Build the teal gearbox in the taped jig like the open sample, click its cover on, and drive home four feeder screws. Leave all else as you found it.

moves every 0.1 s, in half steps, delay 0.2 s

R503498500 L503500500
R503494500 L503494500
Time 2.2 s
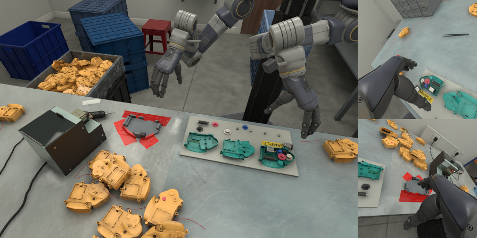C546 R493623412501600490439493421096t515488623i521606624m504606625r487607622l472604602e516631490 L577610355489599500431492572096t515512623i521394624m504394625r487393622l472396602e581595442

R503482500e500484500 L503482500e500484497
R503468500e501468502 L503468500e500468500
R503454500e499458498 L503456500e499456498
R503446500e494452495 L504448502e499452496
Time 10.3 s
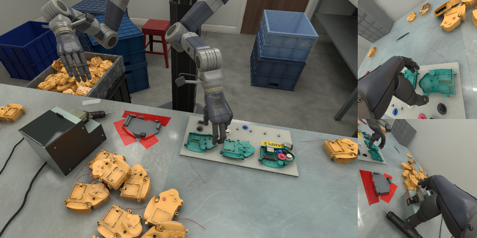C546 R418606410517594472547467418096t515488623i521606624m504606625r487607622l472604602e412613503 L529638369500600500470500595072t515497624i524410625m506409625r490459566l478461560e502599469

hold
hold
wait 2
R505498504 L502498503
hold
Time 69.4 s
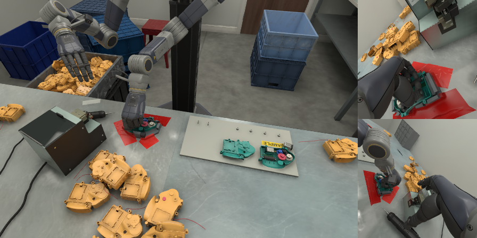C546 R419607410519594471550466421096t515488623i521606624m504606625r487607622l472604602e412613503 L456651388499600498522502598001t517466606i519444608m506455563r490458556l478458551e497599485

Lt500501500i500499500r500501500
Lt500502500i500498500r500501500
Lt500504500i500497500
hold
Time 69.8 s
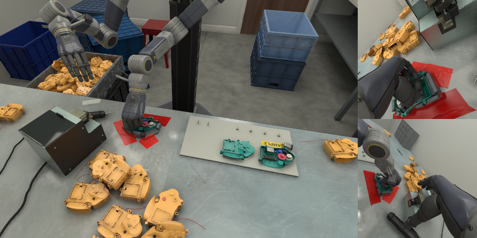C546 R419607410519594471550466421096t515488623i521606624m504606625r487607622l472604602e412613503 L456651388499600498522502598002t518466606i518443608m506455563r490458556l478458551e497599485

Lt499500500
Lt500499500
Lt500498500
L504486502
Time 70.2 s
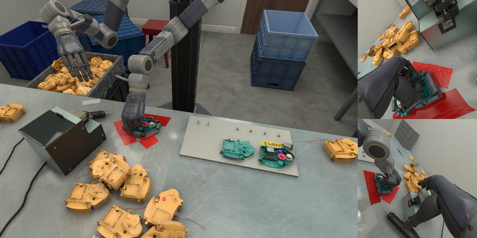C546 R419607410519594471550466421096t515488623i521606624m504606625r487607622l472604602e412613503 L456651388499600498522502598005t517469606i518441608m506455563r490458556l478458551e497599485

L506468501
L525462497500494500500i499498500m500501505r500500503l500500502e489490505
L551468493500486500500m500500506r500501504l501502505e493494507
L569478491500482500500m500500506r500501507l500501503
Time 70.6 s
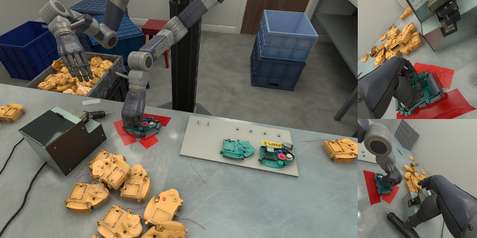C546 R419607410519594471550466421096t515488623i521606624m504606625r487607622l472604602e412613503 L457647388499600498522502598004t517467606i518441608m506456563r490458556l478458551e496599486

L580486488500480500500m500500506l501502505
L584490488500478500500r500501504
L587492485502476499500m500501503r500500502
L590492486502476499500m500500502r500500502l500500502e504504492
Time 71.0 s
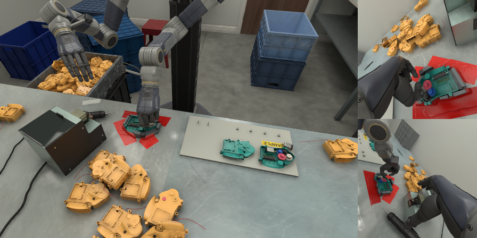C546 R419607410519594471550466421096t515488623i521606624m504606625r487607622l472604602e412613503 L473643385499600498507502600005t517467606i518439608m506456571r490459563l478460557e497599488

L593494486500476500500e503502490
L596496487500476500500l500500501e505504487
L597496486500474500500
L597496486500474500500
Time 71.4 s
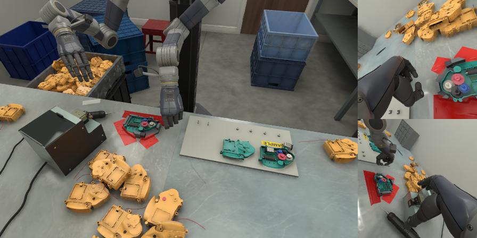C546 R419607410519594471550466421096t515488623i521606624m504606625r487607622l472604602e412613503 L493642382499600499489501599004t517467606i518439608m506457574r490460566l478461559e498601486

L599498484500474500500
L601500483500474500500e504498468
L603500484500472500500
L605498485500472500500
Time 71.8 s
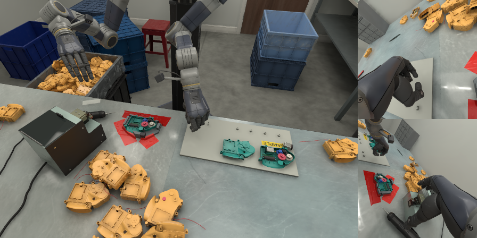C546 R419607410519594471550466421096t515488623i521606624m504606625r487607622l472604602e412613503 L514641378499600499469501595005t517467606i518439608m506457574r490460566l478461559e500602482

L605498485502472499500
L603500484502472499500e510492449
L603500484500474500500e511490446
L605500483500474500500e517490444
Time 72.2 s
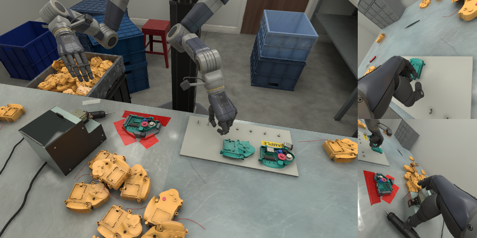C546 R419607410519594471550466421096t515488623i521606624m504606625r487607622l472604602e412613503 L537641375500600500449500586005t517467606i518439608m506457574r490460566l478461559e502602473

L603500484500472500500e523488442
L603500484499472498500e528488442
L605502485499472498500e532488441
L603504484500472500500e538486439
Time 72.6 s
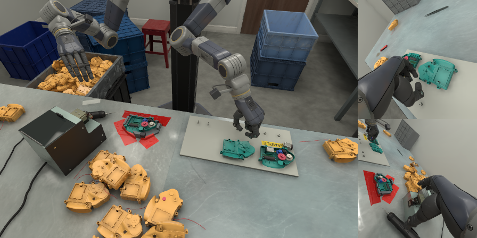C546 R419607410519594471550466421096t515488623i521606624m504606625r487607622l472604602e412613503 L560641371500600500432500574005t517467606i518439608m506457574r490460566l478461559e506599461

L601504483500474500500e544484440
L596508487499476498500e545486446
L587510488499478498500
L571512490500480500500
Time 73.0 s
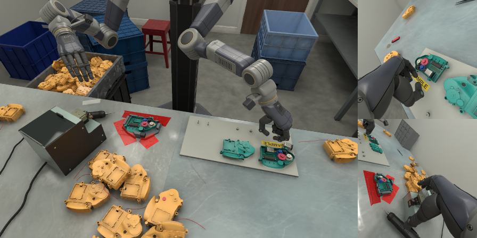C546 R419607410519594471550466421096t515488623i521606624m504606625r487607622l472604602e412613503 L583643367500600500419500558005t517467606i518439608m506457574r490460566l478461559e514596447

L555514491500484500500
L534516496
L514518500499496498500
L502512503
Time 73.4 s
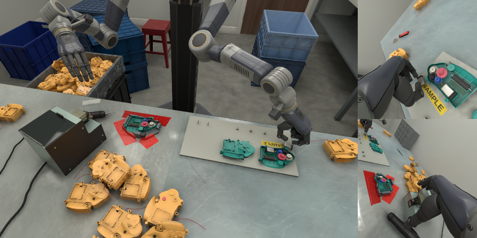C546 R419607410519594471550466421096t515488623i521606624m504606625r487607622l472604602e412613503 L597646364500600501412499547005t517467606i518439608m506457574r490460566l478461559e524594438

L500504503
hold
hold
hold
hold
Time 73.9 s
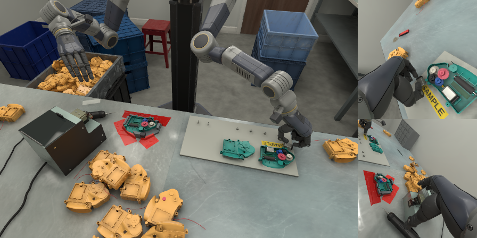C546 R419607410519594471550466421096t515488623i521606624m504606625r487607622l472604602e412613503 L598648364500600500411500546005t517467606i518439608m506457574r490460566l478461559e526595438

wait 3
L500502503t500507500i500494499
L501504502t499512500i499488499
L501506502
L501506502i499494500
L500506503
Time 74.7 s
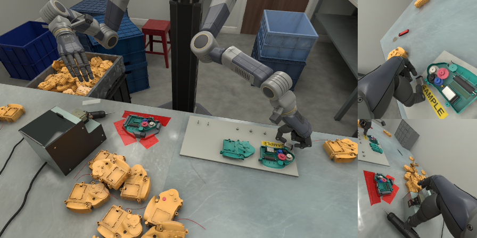C546 R419607410519594471550466421096t515488623i521606624m504606625r487607622l472604602e412613503 L598649364500600500411500546017t517476606i517430608m506456574r490460566l478461559e526595439

L501506502
L501506502
L501504502
hold
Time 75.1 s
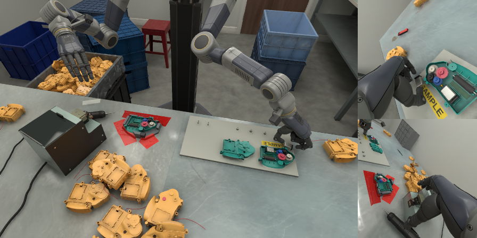C546 R419607410519594471550466421096t515488623i521606624m504606625r487607622l472604602e412613503 L598651364500600500411500546022t517479606i517427608m506456574r490460566l478461559e526596439

L500500503
hold
L501500502
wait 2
Lt500496500i500504500
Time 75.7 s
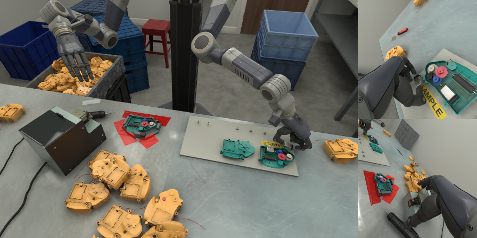C546 R419607410519594471550466421096t515488623i521606624m504606625r487607622l472604602e412613503 L598651364500600500411500546022t517479606i517427608m506456574r490460566l478461559e527596439

Li501505500
Lt501496500i501505500
Lt501497500i501505500
Li500505500
Lt500501500i499500500
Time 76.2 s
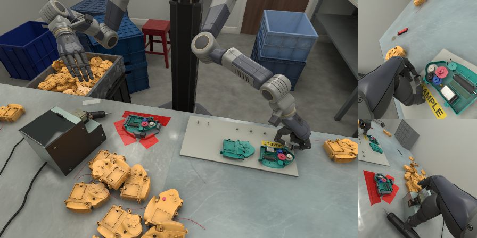C546 R419607410519594471550466421096t515488623i521606624m504606625r487607622l472604602e412613503 L598651364500600500411500546016t517475606i517432608m506456574r490460566l478461559e527596439

Lt499500500i500502499
Lt500496499i501505498m500500497r500500497l500500497
Lt500494498i501507497l501500497
Lm500500497r500500497
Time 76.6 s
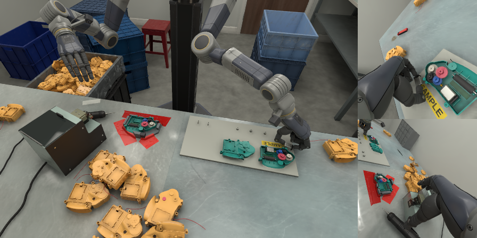C546 R419607410519594471550466421096t515488623i521606624m504606625r487607622l472604602e412613503 L598651364500600500411500546015t517475606i517434608m506456574r490460566l478461559e527596439

Lt501492498i502509497m500500497r500500497l501499498
Lm500500497l501499498
Lm500500497r500500497l500500498
Lt500492497m500500497r500500497l500500498
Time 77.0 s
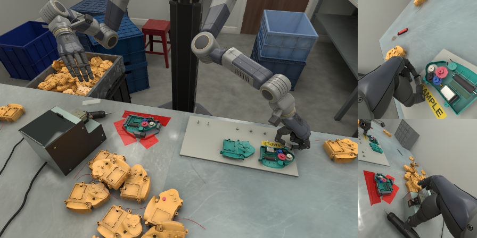C546 R419607410519594471550466421096t515488623i521606624m504606625r487607622l472604602e412613503 L598651364500600500411500546014t517474606i517434608m506456570r490460562l479460556e527596439

hold
L500498503m500500497r500499497l500499498
L498484501500502500500
L495468503500504500500
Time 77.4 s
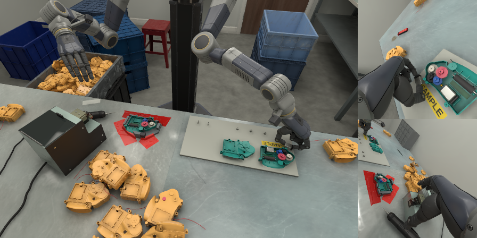C546 R419607410519594471550466421096t515488623i521606624m504606625r487607622l472604602e412613503 L598651364500600500411500546013t517474607i518434608m506456566r490460559l479460553e527596439

L480460507498512501500m500499498r499499499l500499499e475488503
L465462510498522501500
L456470511500526500500
L453480513500528500500r500498499
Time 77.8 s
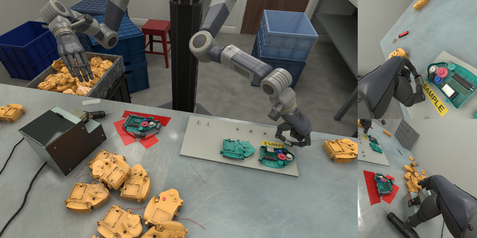C546 R419607410519594471551466421096t515488623i521606624m504606625r487607622l472604602e412613503 L596646365500600500413500550013t517474607i518434608m506456564r490459557l478459552e524594439

L452486514500530500500
L452490514500530500500
L449492514500532500500
L449494514501532502500e481510528
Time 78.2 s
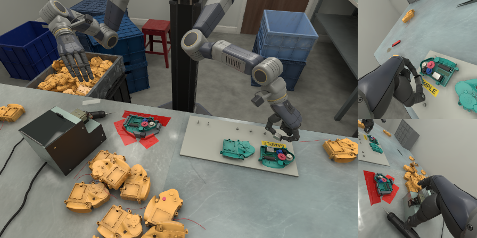C546 R419607410519594471550466421096t515488623i521606624m504606625r487607622l472604602e412613503 L585641367500600500426501567014t517474607i518434608m506455563r490457556l478458551e517596445

L446496513501532502500e482508527
L444496515500534500500
L444496515500534500500
L444498515501534502500
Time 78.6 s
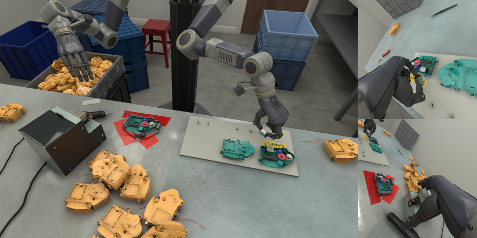C546 R419607410519594471550466421096t515488623i521606624m504606625r487607622l472604602e412613503 L573639370500600500445500583014t517474607i518434608m506455563r490457556l478458551e512599453

L443498516501536502500
L443498516500536500500
L442498514498536501500e497512527
L440500515500536503500e497510524
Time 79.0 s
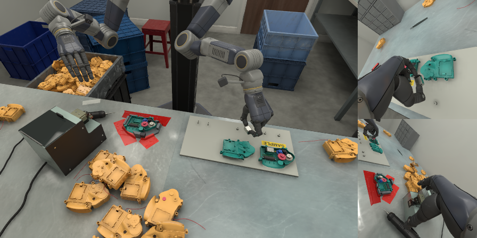C546 R419607410519594471550466421096t515488623i521606624m504606625r487607622l472604602e412613503 L561639373501600500469500595014t517474607i518434608m506455563r490457556l478458551e511603460

L440500515501536502500e500510522
L443500516500536500500e502510520
L443498516500536500500
L441500517501536502500
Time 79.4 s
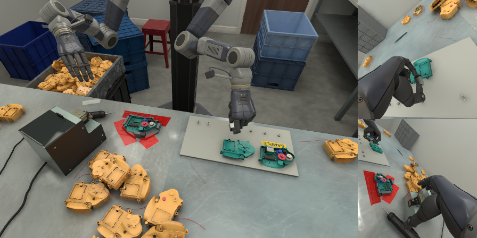C546 R419607410519594471550466421096t515488623i521606624m504606625r487607622l472604602e412613503 L547639376501600500497500600014t517474607i518434608m506455563r490457556l478458551e511606467

L440500515501536502500
L442498514500536500500
L443498516500536500500
L441500517501536502500e496500505
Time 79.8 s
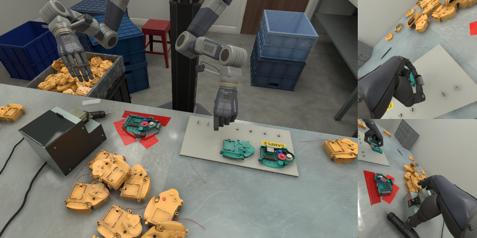C546 R419607410519594471550466421096t515488623i521606624m504606625r487607622l472604602e412613503 L533639379501600500525500597014t517474607i518434608m506455563r490457556l478458551e512609471

L443500516501536502500e494496502
L442498514498536501500e497498500
L442498514498536501500e497498500
L441500517501536502500
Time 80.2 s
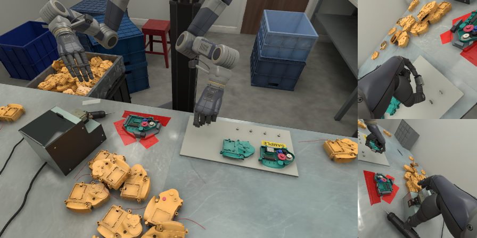C546 R419607410519594471550466421096t515488623i521606624m504606625r487607622l472604602e412613503 L520639383501600500550500586014t517474607i518434608m506455563r490457556l478458551e512609473

L440498515501536502500
L443498516500536500500
L444498515500536500500
L443500516500536500500
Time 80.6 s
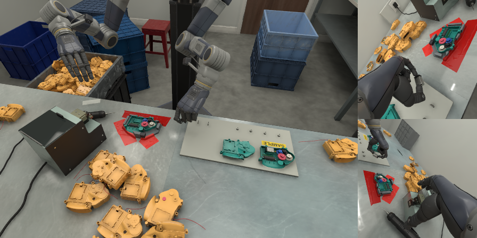C546 R419607410519594471550466421096t515488623i521606624m504606625r487607622l472604602e412613503 L506639386500600500572500569014t517474607i518434608m506455563r490457556l478458551e511609473

L440498515500536503500e488488489
L442498514500536503500e485484486
L443500516500536500500
L443500516500536500500
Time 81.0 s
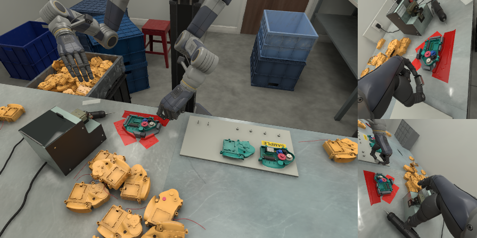C546 R419607410519594471550466421096t515488623i521606624m504606625r487607622l472604602e412613503 L493639389500600499589500546014t517474607i518434608m506455563r490457556l478458551e510607471

L443502516500536500500
L443502516500536500500
L443504516501536502500t501492496
L444504515500534503500
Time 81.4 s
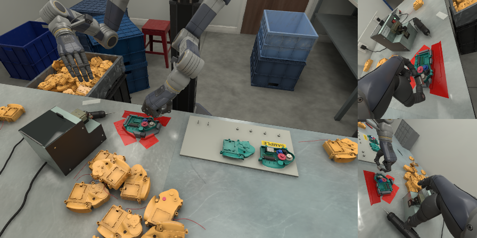C546 R419607410519594471550466421096t515488623i521606624m504606625r487607622l472604602e412613503 L479639392501600499598499520014t517474607i518434608m506455563r490457556l478458551e508604468

L449506514498530501500e486478480
L455510512500528500500e486478480
L462512509500524500500e492482481
L471516508500518500500
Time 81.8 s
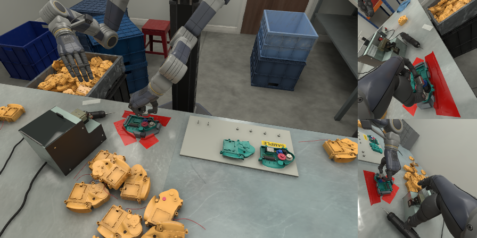C546 R419607410519594471550466421096t515488623i521606624m504606625r487607622l472604602e412613503 L467641395500600499600500493014t518473607i518434609m506455563r490457556l478458551e505600464

L485518506500510503500
L495516503500504503500
L501510502
hold
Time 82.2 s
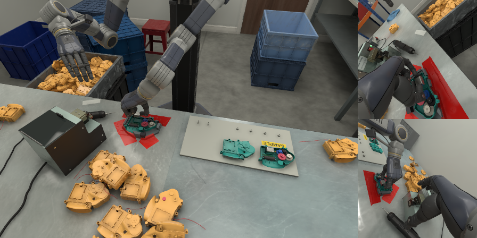C546 R419607410519594471550466421096t515488623i521606624m504606625r487607622l472604602e412613503 L460644396500600499598500479014t518473607i518434609m506455563r490457556l478458551e504598461

hold
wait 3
L504498502
hold
hold
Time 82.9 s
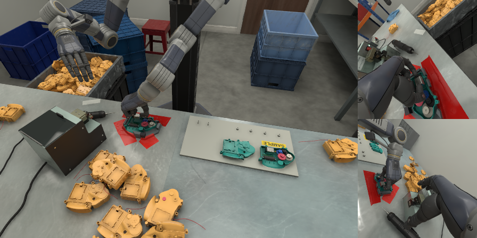C546 R419607410519594471550466421096t515488623i521606624m504606625r487607622l472604602e412613503 L460646396500600499598500479014t518473607i518434609m506455563r490457556l478458551e505598460

hold
L500500497
L499502496
L499500496
L502500499
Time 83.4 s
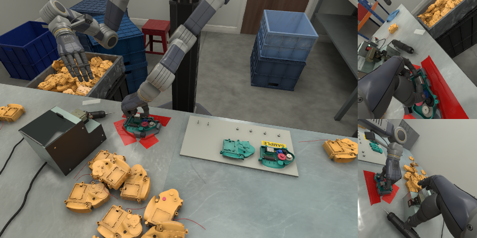C546 R419607410519594471550466421096t515488623i521606624m504606625r487607622l472604602e412613503 L460646396500600499598500479014t518473607i518434609m506455563r490457556l478458551e505598460

hold
hold
L502502503
L502506503
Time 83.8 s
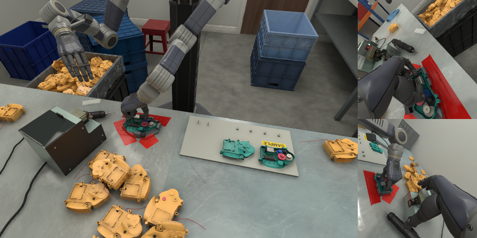C546 R419607410519594471550466421096t515488623i521606624m504606625r487607622l472604602e412613503 L459646395500600499598500479014t518473607i518434609m506455563r490457556l478458551e505598459

L501508502
L501508502
hold
hold
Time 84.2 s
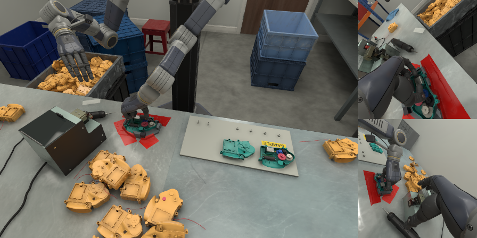C546 R419607410519594471550466421096t515488623i521606624m504606625r487607622l472604602e412613503 L459648395500600499598500479014t518473607i518434609m506455563r490457556l478458551e505598460

hold
hold
hold
Lt500495497i500507497
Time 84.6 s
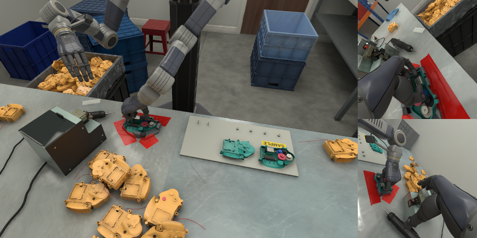C546 R419607410519594471550466421096t515488623i521606624m504606625r487607622l472604602e412613503 L459648395500600499598500479014t518473607i518434609m506455563r490457556l478458551e505598460

Lt500498499i500502499
Lt500501500i500499500
Lt500502500i501498500
Lt499504500i500497500
Lt499502500i499496500m500501504r500501502l500501501
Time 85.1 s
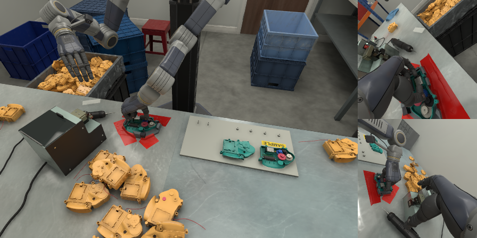C546 R419607410519594471550466421096t515488623i521606624m504606625r487607622l472604602e412613503 L459648396500600499598500479014t518473607i518434609m506455563r490457556l478458551e505598460

Li499498500m500501506r500502506l501502505
Lm500500506
Li500500499m500500506l500500503
Lm500500505r500500502l500500503
